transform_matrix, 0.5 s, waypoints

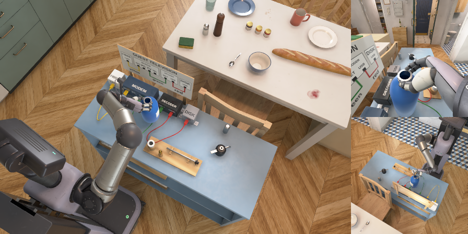R 540 -100 236, 74 -20 -64, -27 -96 0, 30, tips 12 19 104, 20 61 106, 4 61 104, -9 36 47. Base. Camera 62 -481 1352, 38 18 -91, 46 -89 1
matrix: 0.620 -0.268 0.738 0.540 -0.174 -0.964 -0.204 -0.100 0.765 -0.002 -0.644 0.236; gripper: 0.030; thumb: 0.012 0.019 0.104; index: 0.020 0.061 0.106; middle: 0.004 0.061 0.104; ring: -0.009 0.036 0.047
base: 0.000 0.000 0.000

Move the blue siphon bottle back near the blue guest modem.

matrix: 0.618 -0.265 0.740 0.540 -0.173 -0.964 -0.201 -0.064 0.767 -0.004 -0.642 0.237; gripper: 0.015; thumb: 0.018 0.045 0.095; index: 0.018 0.041 0.099; middle: 0.004 0.056 0.103
